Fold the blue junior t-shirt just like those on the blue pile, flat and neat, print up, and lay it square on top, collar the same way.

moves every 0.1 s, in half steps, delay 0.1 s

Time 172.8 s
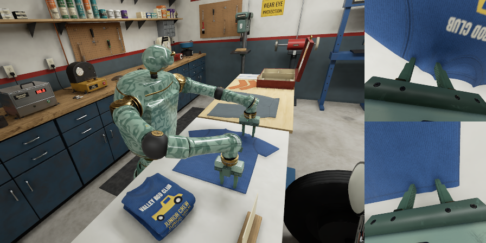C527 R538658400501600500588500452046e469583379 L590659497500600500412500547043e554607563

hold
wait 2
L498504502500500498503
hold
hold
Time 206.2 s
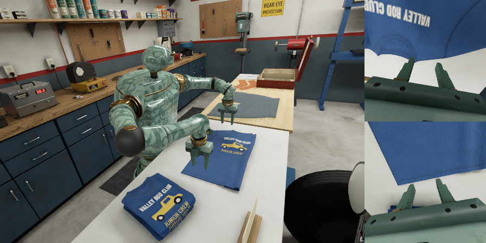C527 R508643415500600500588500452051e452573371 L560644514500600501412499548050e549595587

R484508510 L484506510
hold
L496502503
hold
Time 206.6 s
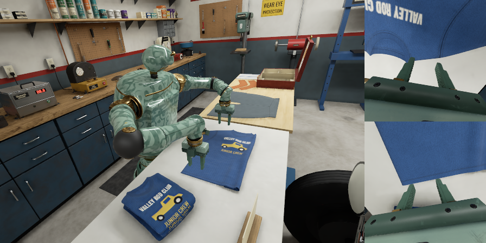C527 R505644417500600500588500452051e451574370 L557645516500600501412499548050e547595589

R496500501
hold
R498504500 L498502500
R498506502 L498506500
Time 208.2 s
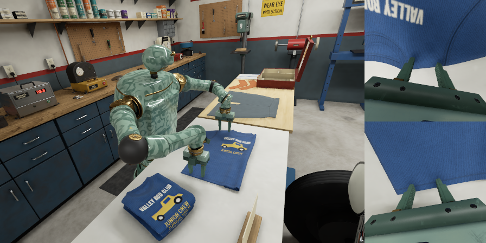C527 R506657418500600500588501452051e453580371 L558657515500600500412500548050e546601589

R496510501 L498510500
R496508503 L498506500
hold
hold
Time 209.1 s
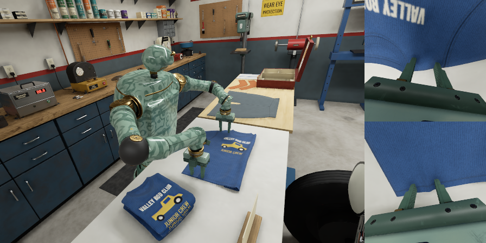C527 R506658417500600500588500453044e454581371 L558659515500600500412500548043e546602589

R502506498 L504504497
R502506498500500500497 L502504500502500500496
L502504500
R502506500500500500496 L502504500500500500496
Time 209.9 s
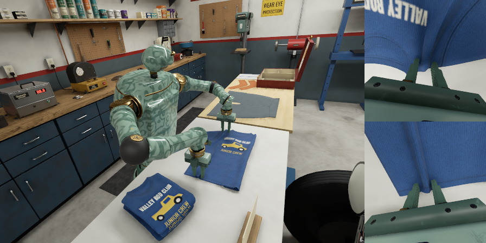C527 R507658417500600500588500453030e454581371 L559659514500600500412500548029e546603587

R502506500 L502504500
R502506498500500500497 L502504500500500500496
R502506498 L504504497
R502506498500500500496 L504504497500500500497
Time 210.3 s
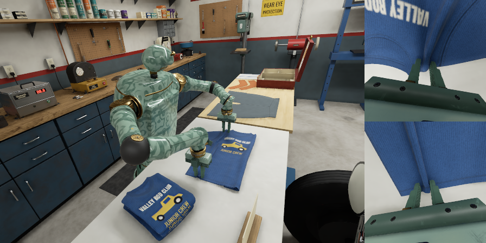C527 R508658416500600500588500452023e454581371 L560659514500600500412500548022e546603587

R502506498
R502506498500500500497 L502504500500500500496
R502506498 L504504499
R502506500500500500495 L504504499500500500496
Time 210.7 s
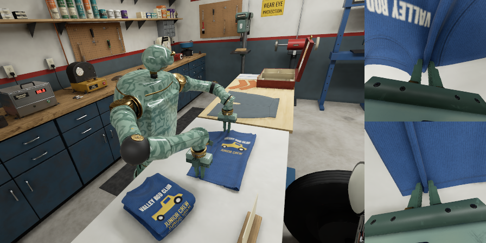C527 R509658416500600500588500452016e454581371 L561659513500600500412500548015e547603586

R502506500
R502506498500500500497 L502504500500500500497
R504506497 L504504499
R504506497500500500495 L504504497500500500495e504518479
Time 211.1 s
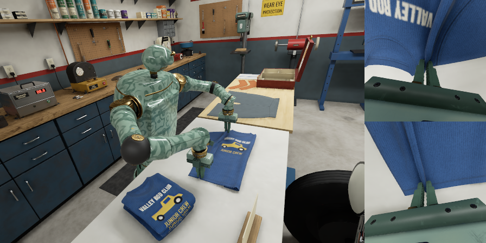C527 R510658416500600500588500452008e455581371 L561659513500600500412500548007e547603586

L504504497
R500506500 L502504500
hold
hold
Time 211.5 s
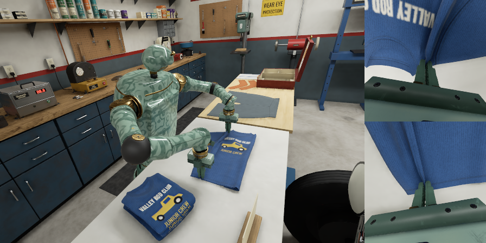C527 R510658415500600500588500453004e455581372 L562659512499600500412500548004e547604585

hold
R498504500
hold
R498502500 L498502500
R498500500 L500498500
R500496500 L500496500
R500494498 L500494500
R502492498 L502490500
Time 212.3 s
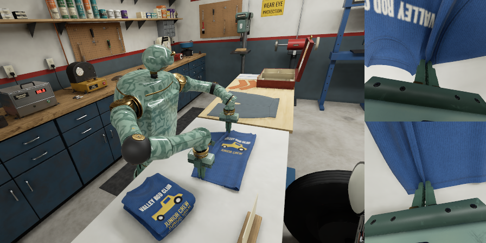C527 R511658415500600500588500453004e455581372 L563658512499600500412499548004e547604585

R502490500 L504488499
R504488499 L504488499
R505486497 L504488497
R505484497 L507486496
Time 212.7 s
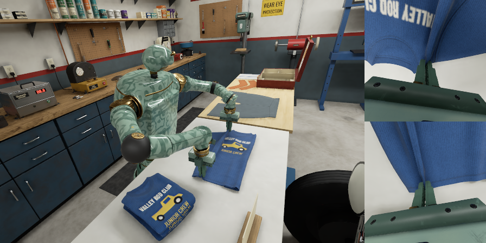C527 R512655414500600500588500453004e455579372 L564656512499600500412499548004e548603585

R505484497 L507484496
R507484494 L507482496
R509482494 L509480496
R511480494 L511480494
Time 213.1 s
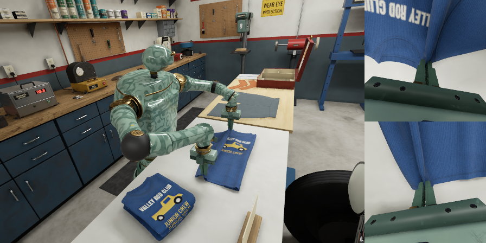C527 R514651413500600500588500453004e455577372 L566652510499600500412500548004e549601583

R511480494 L513480493
R513480493 L513478493
R513478493 L513478493500500498500
R514476491 L515476493
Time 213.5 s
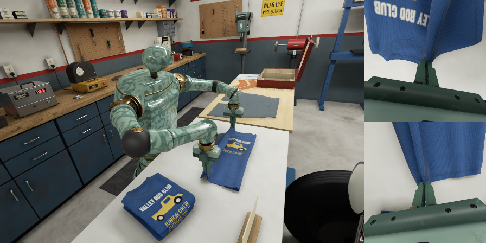C527 R517647411500600500588500453004e456575372 L569648509499600500412499548004e551599581

R514476491 L514476491
R515476493 L516476490
R517476492 L516474490
R516476490 L517474492
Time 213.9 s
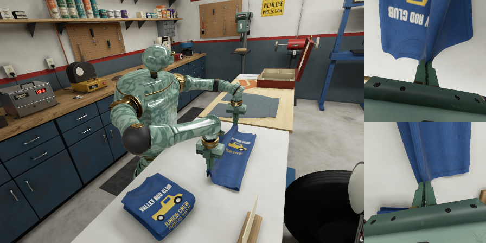C527 R521641409500600500588500452004e457572373 L573642507500600500412500548004e553596578

R514476491 L517474492
R516476490 L516474490
R518474490 L516474490
R516474490 L518474490
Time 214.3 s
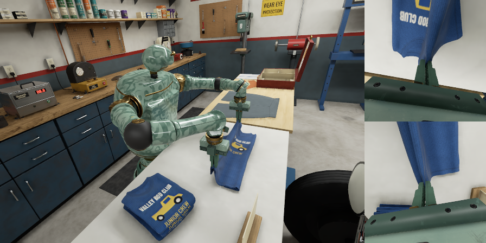C527 R525636407500600500588500452004e459569374 L577636505500600500412500548004e554593575

R516476490 L518476490
R516476490 L516476490
R517476492 L516474490
R517476492 L516474490
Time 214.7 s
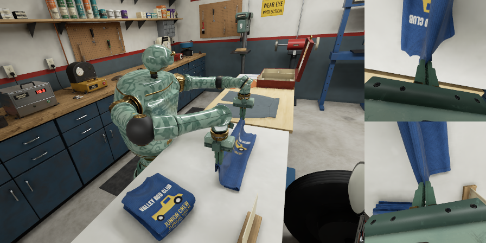C527 R529630404500600500588500452004e461566376 L582631502500600500412500548004e556589571

R518476490 L518476490
R516478489 L519478492
R516480490 L518478490
R518480490 L518478490
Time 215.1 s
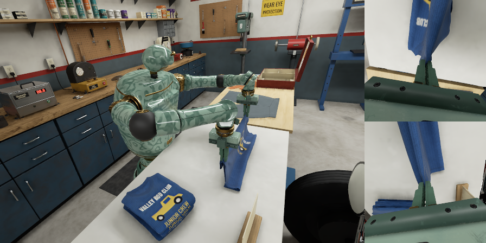C527 R534625402500600500588500452004e463563378 L586626500500600500412500548004e558586567

R518482490 L518480490
R516484490 L516482490
R514484491 L514482491
R513484493 L515482493
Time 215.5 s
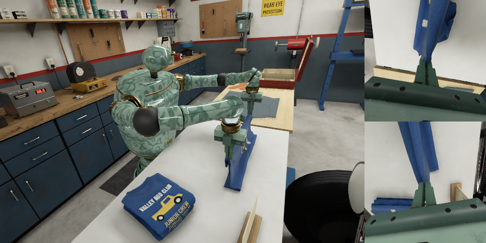C527 R539620399500600500588500452004e466561380 L591621497500600500412500548004e559583563

R513486493 L515484493
R511488494 L511486494
R509490494 L509488494
R507492494 L509488496
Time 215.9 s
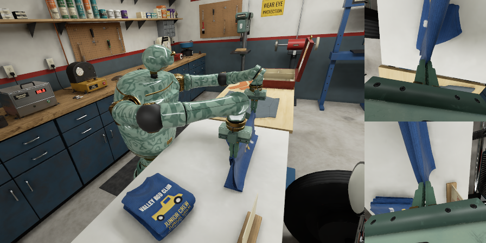C527 R542617397500600500588500452004e468559382 L595618495500600500412500548004e559581559

R505492497 L507490496
R504494497 L504492497
R502496498 L502494498
R500498500 L502496500
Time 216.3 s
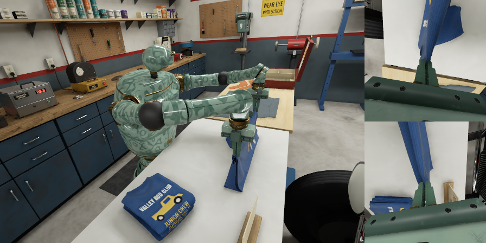C527 R544615396500600500588500453004e470558384 L597616494500600500412500548004e560580557

R498500500
hold
L496498501
hold
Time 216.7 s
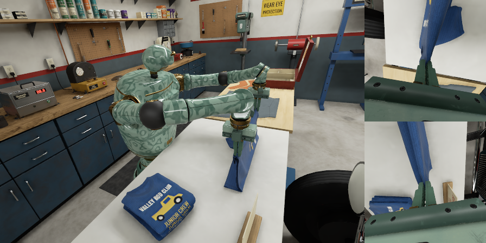C527 R545615396500600500588500452004e470558384 L598616494500600500412500548004e560579556

hold
hold
hold
hold
R495500503
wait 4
R495506503 L496504503
R495510503498500498500 L495508503498500498500
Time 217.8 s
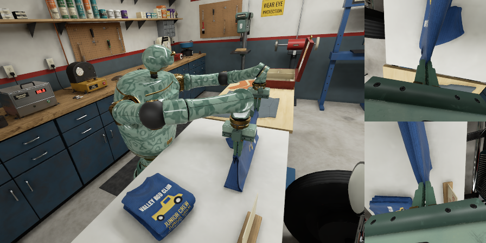C527 R545615396500600500588500452004e470558384 L598616494500600500412500548004e560579556

R495514503497500496500 L495510503497500496500
R493514504 L493512504499500496500
R493514504499500496500 L493512504499500496500
R493514504497500495500 L493512504497500495500
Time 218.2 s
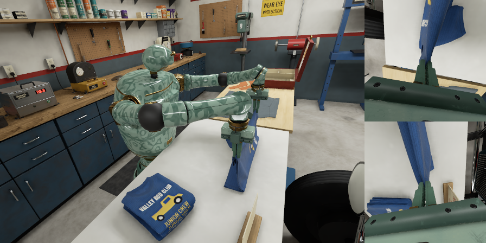C527 R544617396502600499588498453004e470559383 L597618494502600499412502548004e559581558

R491514504497500495500 L491512506497500495500
R489512506497500495500 L489512506497500495500e500528490
R487514507497500495500 L487512507497500495500
R485516507497500495500 L485514507497500495500
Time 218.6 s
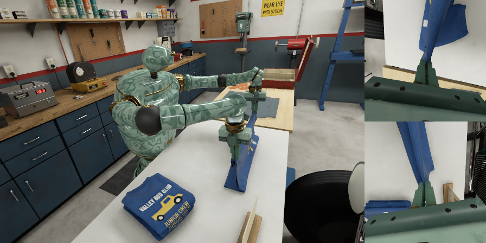C527 R543620397506600497588493453004e467560381 L595621495506600497412507548004e559585561

R485516507497500495500 L485514507496500493500
R483516508496500493500 L484514510496498493500
R483516508496502493500 L484516510496500493500
R483514508496500493500 L484514510494500493500
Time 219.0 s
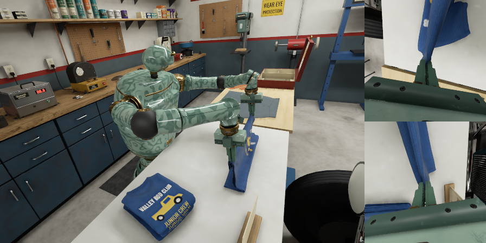C527 R541623398511599494587487453004e464562378 L593624496511599495413512547004e558588565

R483516508496500493500 L484514510494500493500
R484518510494500493500 L484516510496500493500
R484516510494500493500 L483516508496500493500
R483516508496500493500 L484516510496500491500
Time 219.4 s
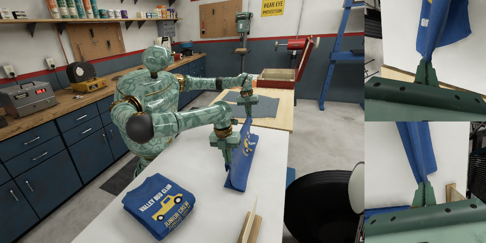C527 R538627400516598491586481453004e461564376 L590628498516598491414518547004e556592570

R483516508496500493500 L484514510496500491500
R483516508496500491500 L484514510494500493500
R484516510496500491500 L484516510494500493500
R484516510496500493500 L484516510496500493500
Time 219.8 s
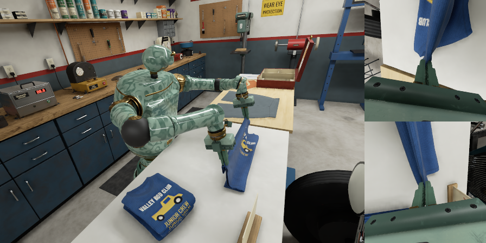C527 R535630401523597488585474454004e458566374 L587631500522597488415525546004e554595575

R482518510495500495500 L481516508496500493500
R483516508495500495500 L483514508496500493500
R485514507496500493500 L486514509497500495500
R483514508498500492500 L483514508497500495500
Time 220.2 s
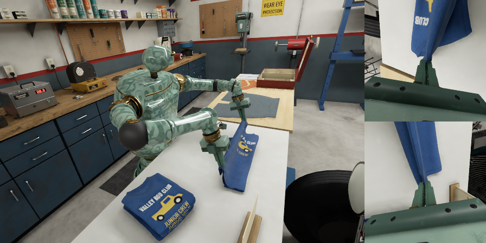C527 R532633403527595485584469455004e455568373 L584634501527595485416531545004e552597580

R483516508497500495500 L483514508497500495500
R485514507497500496500 L485512507497500495500
R488514509497500496500 L488512509497500495500
R487512507497500495500 L488512509497500495500
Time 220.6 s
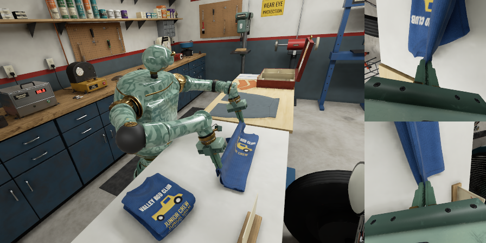C527 R529636404531594483582465456004e453570371 L581637503531594483418535545004e550599583

R487512507497500495500 L487512507
R489512504497500496500 L487510505499500496500
R491512504497500496500 L489510506499500496500
R491510506 L491510506497500496500
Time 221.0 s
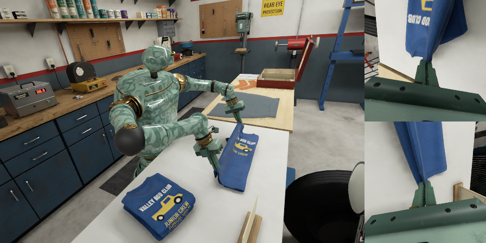C527 R527639405534592482581461456004e452571371 L579640504534592482419538544004e548600586

R489508506499500496500 L491508506497500496500
R491506504 L491508504
R494504501 L493504504500500498500
hold
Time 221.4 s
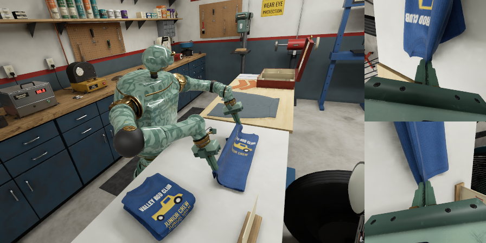C527 R526640406536591481581460457004e451573370 L577641505535592481420540544004e546601588

hold
L498500500
hold
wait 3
R495504503498500498500 L495502503500500498500
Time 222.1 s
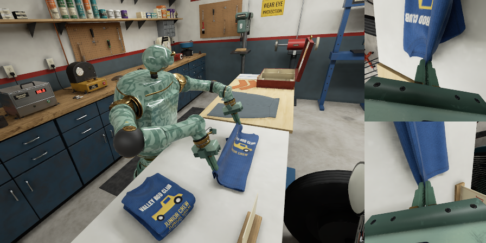C527 R526640406536592481581460457004e451573370 L577641505535592481420540544004e546601588

R491508506 L493506504
R489510506498502498500 L489508506499498496500
R489510504497500496500 L489510506
R487510507 L487510507498500498500
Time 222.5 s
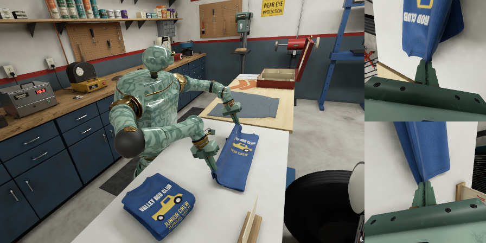C527 R524642407537591480580458457004e452573370 L576643506537591481420542543004e546602589

R487512507500500498500 L487510507497502496500
R485514507500502498500 L487512507
R485514507 L487514507500500498500
R486514509498500498500 L486516509
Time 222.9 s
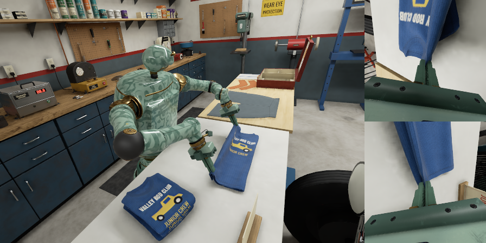C527 R522644408538590479579457457004e451575370 L574645507538590479421544543004e544602591

R486516509 L484516510500500498500
R484516510500500498500 L483514508
R483516508500500498500 L485516507498500498500
R483516508 L486516509
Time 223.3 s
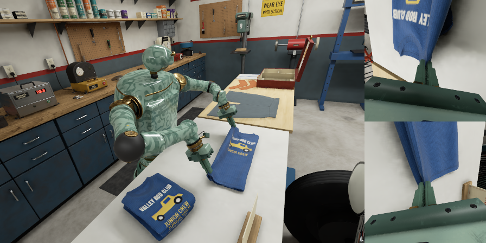C527 R519648410539590479579455457004e451577370 L571648508539590479421544543004e542603593

R484516510498500498500 L486516509
R485516507 L485516507
R485516507 L485516507
R485516507 L486514509
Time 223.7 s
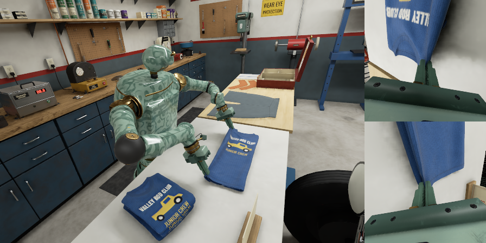C527 R516651411540589478578455458004e451579370 L568652510539589478421545543004e540604596

R486514509 L486514509
R485514507 L485514507
R485514507 L487512507
R487512507500500500500 L487510507
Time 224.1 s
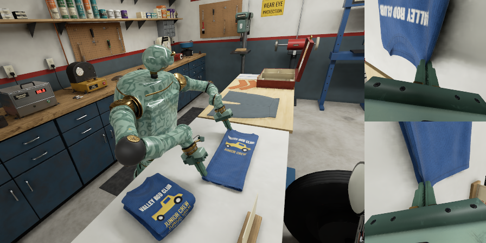C527 R514654413540589478578455458004e451580370 L565655511539589478422545543004e539604597

R487508507 L487510507
R487508507500500502500 L489508506502498500500
R491508504 L491506506502498502500
R495506503500500502500
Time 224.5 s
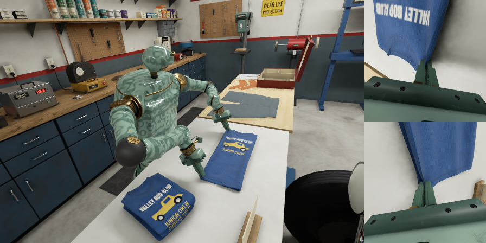C527 R512656414539589479579455457004e451582370 L563656512539590479421544542004e538605598

hold
hold
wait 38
R493502504500500502500 L493502504500500502500
R487502507503500504500 L489502506
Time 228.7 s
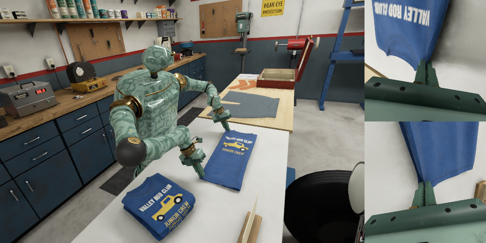C527 R511656414538590479579456457004e451582370 L563657512538590479421544543004e538605598

R487500507503500504500 L489500506503500504500
R489502504 L491500506
R491502504500500502500 L493502504502500502500
R491502504501500504500 L493502504502500502500
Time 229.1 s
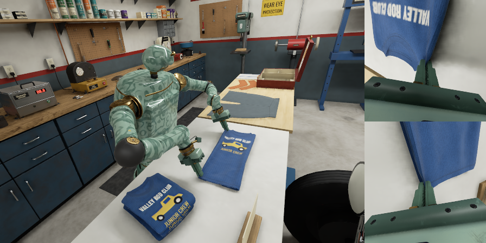C527 R509656415536591480580459457004e450582370 L561657513536591481420541543004e538604598

R493502504 L493502504500500502500
R495502503500500502500 L493502504500500502500
R495502503
L496500503
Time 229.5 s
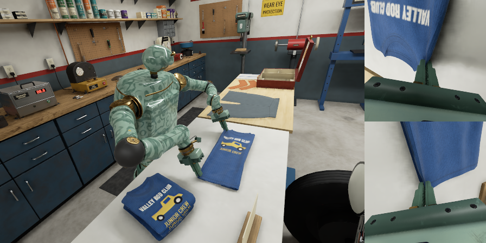C527 R508656416535592481581461456004e450582370 L560657514535592481419539544004e538604598

R496502503
L498500502500500500500
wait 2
R496500501500500500510 L498502500500500500510
L496500503
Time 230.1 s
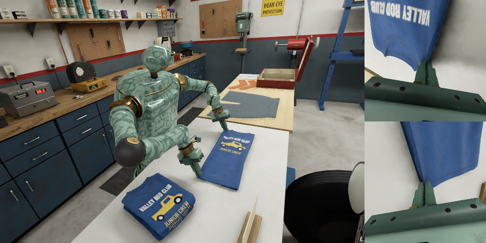C527 R508656416534592481581461456004e450582370 L560657514534592482419539544004e538604598

R495500503500500502508 L493498504500500502508
R493498506 L493498504
R493496506502500502508 L493498504502500502508
R493496504503500504500 L493496504503500504500
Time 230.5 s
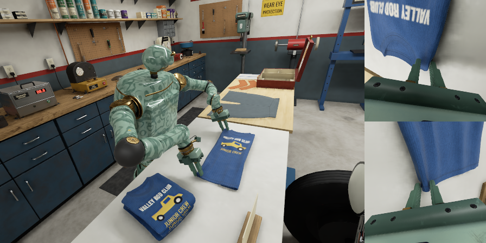C527 R508656416534592482581462456022e450581370 L559656514533592482419538544022e538604599

R493498504501500504509 L493496504503500504508
R491498504501500504500 L493498506503500504500
R489496506503500504508 L491496506501500504508
R489494506503500505500 L489494506501500504500
